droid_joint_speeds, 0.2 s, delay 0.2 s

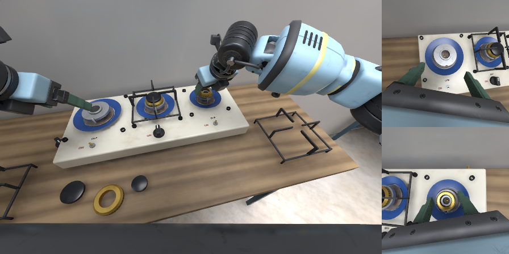R joints 118 26 -82 94 -111 74 42, 618 -52 106, 45 23 -86, 46 -89 0, 59. L joints 125 75 -76 132 -100 85 52, 467 318 171, 50 -4 -87, -9 -100 -1, 96. Torso joints 375. Base. Head 0 52. Camera 201 0 419, 62 0 -79, 0 -100 0

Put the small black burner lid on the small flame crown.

[0.06, 0.00, 0.09, 0.30, 0.14, 0.07, -0.08, 0.47, 0.00, 0.00, 0.00, 0.00, 0.00, 0.00, 0.00, 0.13, 0.000, 0.000, 0.000, 0.00, 0.00, 0.00]
